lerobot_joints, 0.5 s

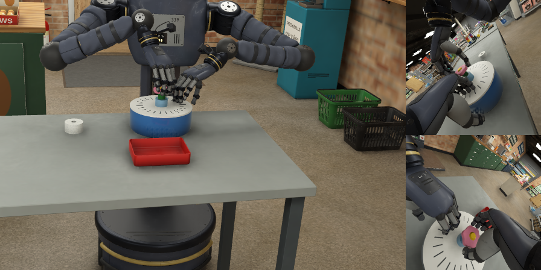R joints 69 32 -58 124 55 -93 48, 467 -41 133, 0 0 -100, 86 50 0, 55, tips 15 12 124, 21 81 125, 4 83 125, -12 83 122, -27 83 109. L joints 62 52 -70 134 57 -50 23, 413 40 78, 14 -23 -96, -48 83 -27, 62, tips 15 -8 124, 21 -85 126, 4 -85 124, -12 -86 122, -27 -88 109. Torso joints 638. Base. Camera 2189 -208 692, -91 16 -38, 15 99 7
{"right_j1.pos": 68.5, "right_j2.pos": 31.6, "right_j3.pos": -58.2, "right_j4.pos": 123.6, "right_j5.pos": 55.3, "right_j6.pos": -92.8, "right_j7.pos": 47.7, "right_grip.pos": 57, "right_thumb_x.pos": 15.1, "right_thumb_y.pos": 11.8, "right_thumb_z.pos": 124.2, "right_index_x.pos": 20.9, "right_index_y.pos": 80.8, "right_index_z.pos": 125.2, "right_middle_x.pos": 4.1, "right_middle_y.pos": 82.7, "right_middle_z.pos": 125.3, "right_ring_x.pos": -12.4, "right_ring_y.pos": 82.6, "right_ring_z.pos": 121.7, "right_little_x.pos": -27.5, "right_little_y.pos": 83.0, "right_little_z.pos": 109.2, "left_j1.pos": 62.0, "left_j2.pos": 52.2, "left_j3.pos": -70.2, "left_j4.pos": 134.0, "left_j5.pos": 57.2, "left_j6.pos": -49.9, "left_j7.pos": 23.1, "left_grip.pos": 65, "left_thumb_x.pos": 15.0, "left_thumb_y.pos": -8.4, "left_thumb_z.pos": 124.3, "left_index_x.pos": 20.9, "left_index_y.pos": -85.4, "left_index_z.pos": 125.6, "left_middle_x.pos": 4.1, "left_middle_y.pos": -85.4, "left_middle_z.pos": 124.4, "left_ring_x.pos": -12.4, "left_ring_y.pos": -86.1, "left_ring_z.pos": 121.6, "left_little_x.pos": -27.3, "left_little_y.pos": -88.0, "left_little_z.pos": 108.8, "t1.pos": 637.9, "forward.pos": 0.0, "left.pos": 0.0, "turn_left.pos": 0.0}

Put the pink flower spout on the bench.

{"right_j1.pos": 67.9, "right_j2.pos": 31.9, "right_j3.pos": -58.5, "right_j4.pos": 123.3, "right_j5.pos": 54.8, "right_j6.pos": -92.0, "right_j7.pos": 47.4, "right_grip.pos": 35, "right_thumb_x.pos": 15.1, "right_thumb_y.pos": 17.6, "right_thumb_z.pos": 123.8, "right_index_x.pos": 20.9, "right_index_y.pos": 76.1, "right_index_z.pos": 125.3, "right_middle_x.pos": 4.1, "right_middle_y.pos": 74.5, "right_middle_z.pos": 125.4, "right_ring_x.pos": -12.4, "right_ring_y.pos": 72.9, "right_ring_z.pos": 121.7, "right_little_x.pos": -27.6, "right_little_y.pos": 74.6, "right_little_z.pos": 109.2, "left_j1.pos": 60.3, "left_j2.pos": 51.8, "left_j3.pos": -71.2, "left_j4.pos": 133.0, "left_j5.pos": 55.5, "left_j6.pos": -49.1, "left_j7.pos": 22.7, "left_grip.pos": 65, "left_thumb_x.pos": 14.5, "left_thumb_y.pos": -8.0, "left_thumb_z.pos": 124.1, "left_index_x.pos": 20.9, "left_index_y.pos": -84.7, "left_index_z.pos": 125.8, "left_middle_x.pos": 4.1, "left_middle_y.pos": -85.7, "left_middle_z.pos": 125.3, "left_ring_x.pos": -12.4, "left_ring_y.pos": -85.9, "left_ring_z.pos": 121.6, "left_little_x.pos": -27.3, "left_little_y.pos": -88.1, "left_little_z.pos": 108.8, "t1.pos": 637.2, "forward.pos": 0.1, "left.pos": 0.0, "turn_left.pos": 0.0}
